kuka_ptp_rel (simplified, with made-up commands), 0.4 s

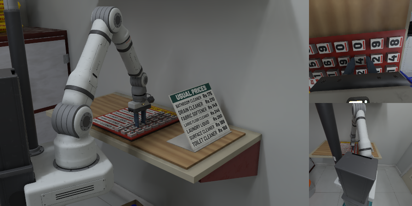R joints -38 32 114 0 33 108, 441 293 904, 0 0 -100, -94 -34 0, 33. Torso joints 526. Base. Camera -151 -1084 1501, 42 85 -31, 90 -44 -1

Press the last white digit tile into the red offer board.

PTP_REL {A1 0.02, A2 1.00, A3 -0.20, A4 -0.01, A5 -0.72, A6 0.00}
GRIP(23.8)
